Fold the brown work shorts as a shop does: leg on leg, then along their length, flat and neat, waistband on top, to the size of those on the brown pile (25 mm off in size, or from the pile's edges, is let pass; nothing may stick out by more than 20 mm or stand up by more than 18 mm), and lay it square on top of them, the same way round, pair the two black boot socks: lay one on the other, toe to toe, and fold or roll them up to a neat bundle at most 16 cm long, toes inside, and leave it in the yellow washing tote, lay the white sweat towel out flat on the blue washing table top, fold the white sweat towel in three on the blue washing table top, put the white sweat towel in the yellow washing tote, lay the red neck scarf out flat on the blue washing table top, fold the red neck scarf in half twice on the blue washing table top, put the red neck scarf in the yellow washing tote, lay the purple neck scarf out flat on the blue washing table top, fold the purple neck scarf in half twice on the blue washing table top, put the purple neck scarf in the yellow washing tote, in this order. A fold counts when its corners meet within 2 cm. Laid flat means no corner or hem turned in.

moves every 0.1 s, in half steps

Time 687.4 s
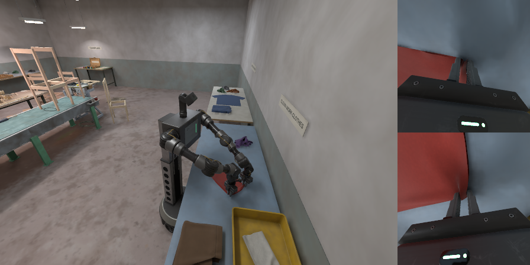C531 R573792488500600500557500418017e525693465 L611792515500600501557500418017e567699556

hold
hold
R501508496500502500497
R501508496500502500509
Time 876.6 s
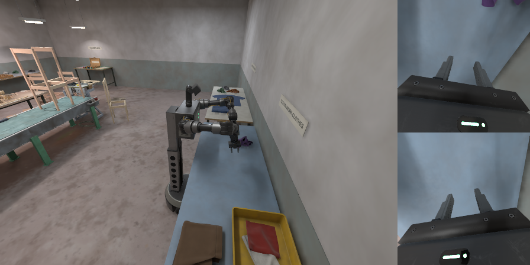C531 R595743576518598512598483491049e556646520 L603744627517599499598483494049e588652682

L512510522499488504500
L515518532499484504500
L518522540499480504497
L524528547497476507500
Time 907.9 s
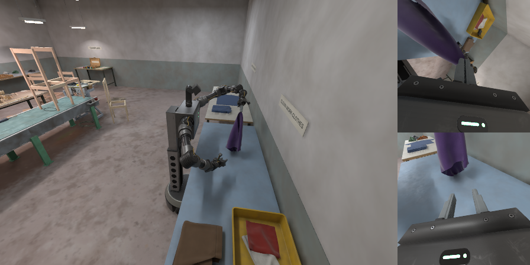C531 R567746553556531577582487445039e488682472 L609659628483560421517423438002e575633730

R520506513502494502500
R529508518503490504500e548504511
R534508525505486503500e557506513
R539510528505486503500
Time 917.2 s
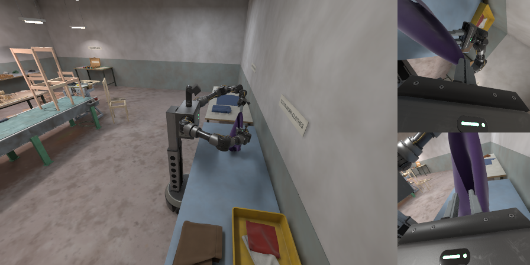C531 R604694612488511599599500512024e552672509 L609659628483560421517423438002e575633730

R493492532
R494496535
R494498539
R494500541
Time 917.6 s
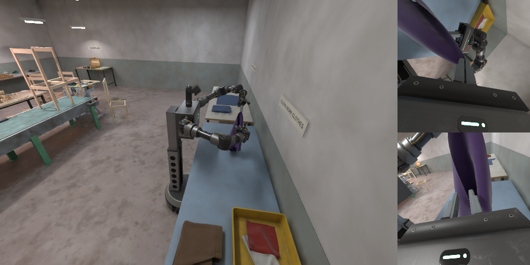C531 R602693619488511599599500512024e554672512 L609659628483560421517423438002e575633730

R496504539
R498514527
R502524514500500500497
R507532503
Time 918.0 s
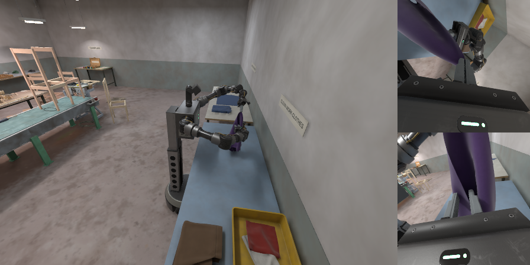C531 R602696625488511599599500512024e556674516 L609659628483559421517423438002e575633730

R508538499498500500496
R506540497
R506540497498500498497
R505540495
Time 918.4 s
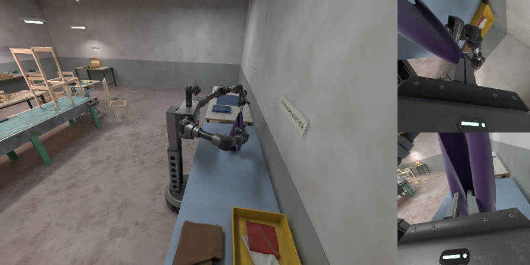C531 R604703625488512599599500512017e557678517 L609659628483560421517423438002e575633730

R507542495498500500500
R505540493498500500500
R505540493
R505540493498500498500e504510510
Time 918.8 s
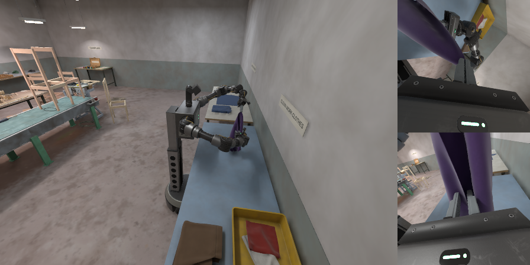C531 R605712624488513598599500512017e557682519 L609659628483560421517423438002e575633730

R503540493
R503540491498500500500
R501542492
R503540491498500500500
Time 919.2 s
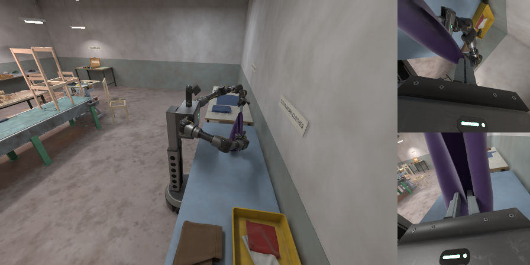C531 R606721622488514598599500512017e557685520 L609659628483559421517423438002e575633730

R501538492
R501540492
R501540492498500500500
R501540492498502498500
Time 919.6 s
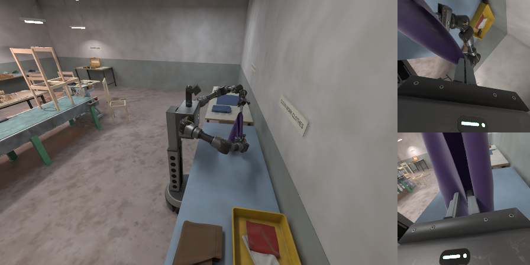C531 R606729620488515598599500512017e557689522 L609659628483560421517423438002e575633730

R500540490
R500538490498504500500
R501534492
R499530492498504500500
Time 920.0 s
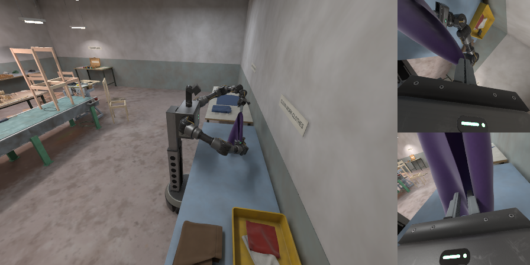C531 R606737618490516598599500510017e556693522 L609659628483560421517423438002e575633730

R499526494
R499522494
R499518496
R500510498
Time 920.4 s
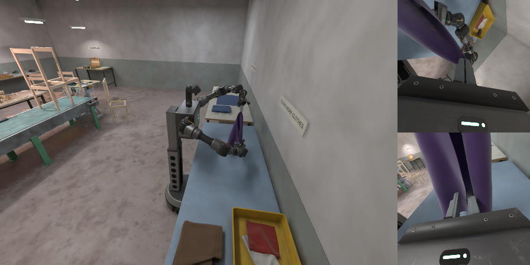C531 R606742617491517598600500509017e555696523 L609659628483560421517423438002e575633730

R500506500498502500500
hold
hold
hold
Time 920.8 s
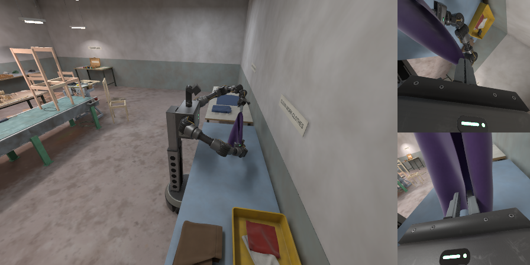C531 R606742617492518598600500508017e555696523 L609659628483560421517423438002e575633730

hold
hold
hold
hold
hold
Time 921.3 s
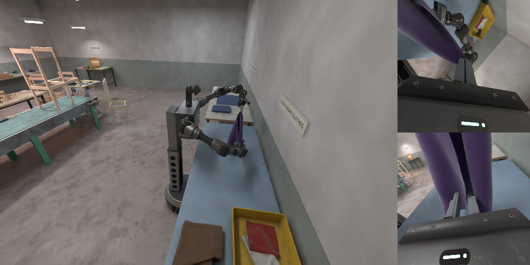C531 R606742617492518598600500508017e555696523 L609659628483560421517423438002e575633730

hold
hold
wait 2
R500500498
R499502496
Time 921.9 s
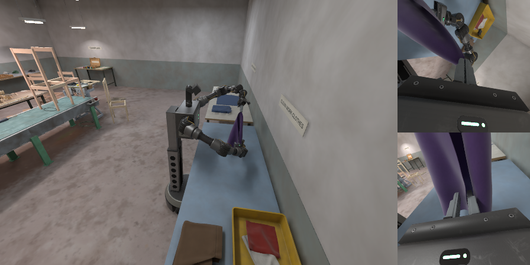C531 R606742617492518598600500508017e555696523 L609659628483560421517423438002e575633730

R499506494
R499510492
R498514488
R498516486500502500500
